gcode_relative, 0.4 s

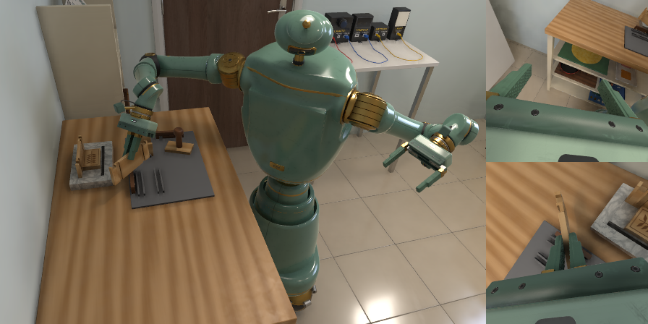R 534 -346 980, 60 6 -79, 4 -100 -4, 9. L 254 410 1063, 76 -44 -48, -51 -86 -2, 110. Base. Camera 1212 402 1728, -70 -36 -62, -50 86 6

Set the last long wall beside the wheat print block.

T1 G91 G1 X5.9 Y-20.2 Z2.3 A0.8 B0.1 C-15.9 S0.4
